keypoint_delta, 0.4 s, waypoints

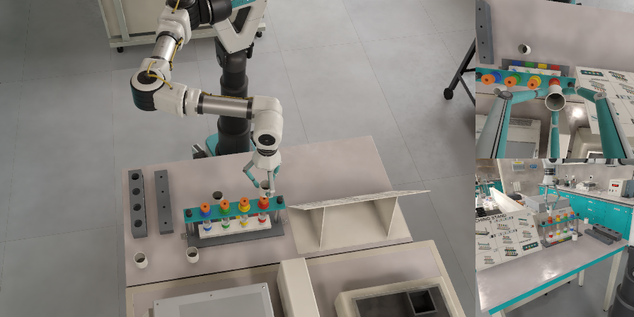R 98 1350 796, 2 100 -3, 97 -3 -24, 34, tips 0 -22 199, 20 12 199, -22 13 199. Base. Camera 1624, 1 83 56, 100 -1 0

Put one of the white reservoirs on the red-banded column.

R501505499514499496485500503t500510497i483492495m517492495 B500500500
